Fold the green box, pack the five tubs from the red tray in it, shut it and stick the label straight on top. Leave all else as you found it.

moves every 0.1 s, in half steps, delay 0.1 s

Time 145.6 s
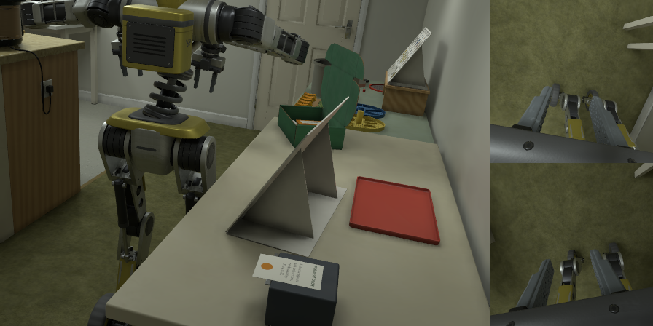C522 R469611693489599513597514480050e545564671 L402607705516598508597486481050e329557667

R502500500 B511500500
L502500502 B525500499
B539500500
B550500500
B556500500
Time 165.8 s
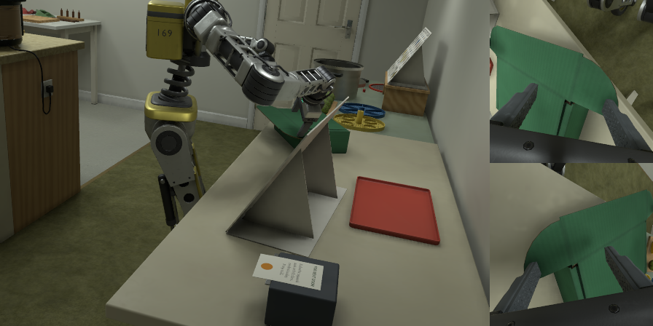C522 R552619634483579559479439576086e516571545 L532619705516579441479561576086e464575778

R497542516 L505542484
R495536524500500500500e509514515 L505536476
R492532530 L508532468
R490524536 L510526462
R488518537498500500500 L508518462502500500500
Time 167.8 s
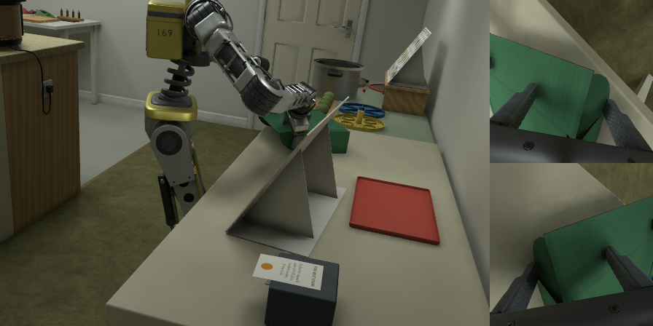C522 R549631646496578563467439573088e517578549 L536632694528577443492561579087e466586772

R498512508514496505500 L502510496484502497497
R496508508496498500500 L500504500504500502509
R496502504476502495500 L498498502526498507500
R496498500468504494500 L498496504534496510500
R498498496466504492500 L498494506534494510500
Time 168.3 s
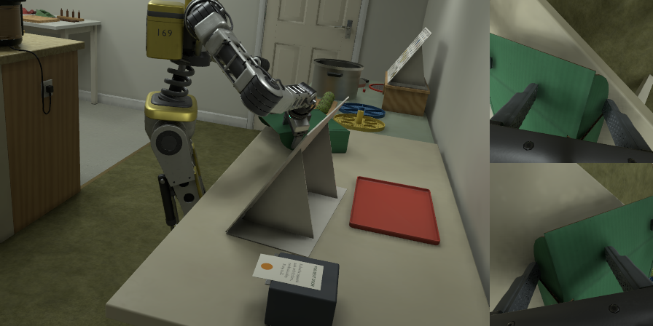C522 R549631646496580560467443575086e517578549 L535631694527580446491558581086e466586772

R500500496476502495500 L498498506522496505500
hold
L500504502
L500504502502500502500
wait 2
R500504500
R500502500 L500502502
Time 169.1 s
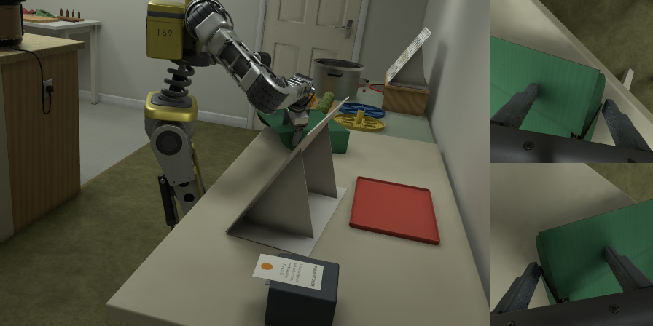C522 R549630645499587550466453582086e520577552 L535630695526586457488547587086e471588770

hold
R500502500498500498500 L500502502502500500500
R502506500501500490500 L502504502504500492500
R504510500503500482500 L504506502507500484500
R506512500505502474500 L506508504507500474500
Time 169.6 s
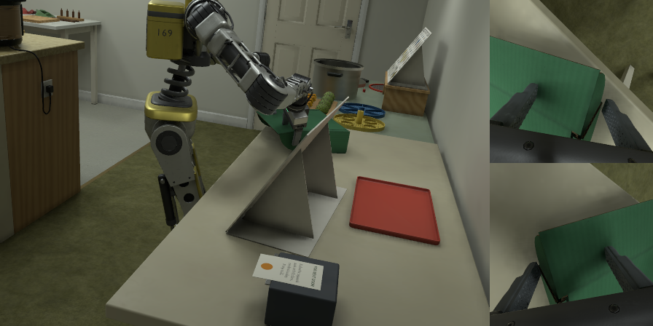C522 R549630645506586551463454581086e519577550 L535631695531586459490546588086e469588770

R508512500506502468500 L510508505510500468500
R510512501506500466500 L510508505510500466500
R512512501506500464500 L512508505510500464500
R512510501506500464500 L512508505510500464500
R512510501506500464500 L512506503510500464500
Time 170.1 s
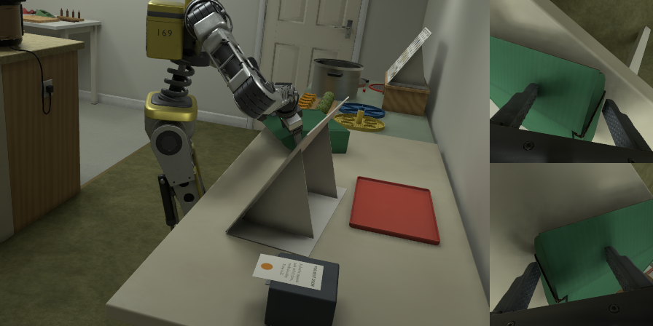C522 R551631646530576558451460578087e512579547 L538632695555576465503540591086e462588770

R514510501506500464500 L512506503512498467500
R512508501506500466500 L510506503512498469500
R508508500501500480500 L508504502507500480500
L504504502
R506506498498502498500
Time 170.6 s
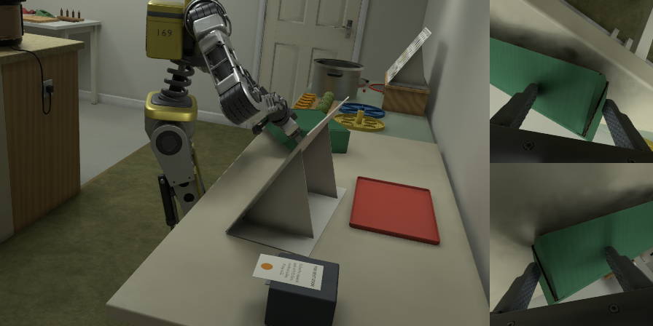C522 R553632646547562563442468575087e504584545 L539632696572562469512532594086e453591767

hold
hold
R496492494489504517500 L490482507497496528500e529486514
R489480489482506535500 L478462509493494558500e565474527
R489472487482504541500 L476452505489498565500e579470524
